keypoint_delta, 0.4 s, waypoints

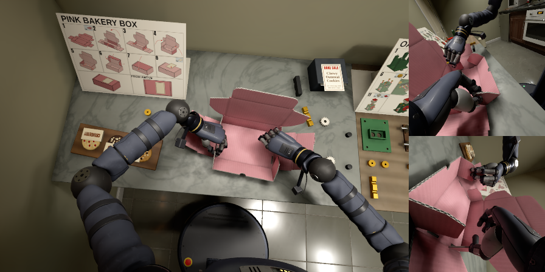R 255 882 231, 0 80 60, -94 -21 28, 11, tips 18 28 106, 18 66 107, 6 44 74, -10 40 66, -21 39 60. L 50 876 179, 10 92 -37, -99 12 5, 0, tips 15 -40 123, 24 -51 125, 5 -52 124, -10 -43 56, -22 -42 51. Base. Camera 947, 1 97 26, 100 -1 0

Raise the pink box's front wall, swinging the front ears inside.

R500502502505501498496499500t501500500i500500500m500500499r499500500l499500500 L500510505500498495500498496t506464479i495518491m500518490r500500500l500500500 B500500500
